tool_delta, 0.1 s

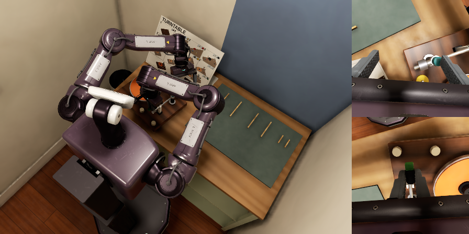R -52 1130 653, 0 100 0, -70 0 72, 15. L 110 1124 773, 17 88 -44, -94 0 -35, 110. Base. Camera 1293, 5 88 47, 100 -6 0

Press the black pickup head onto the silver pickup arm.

R500499500500500500492 L501500500500500500500 B500499502
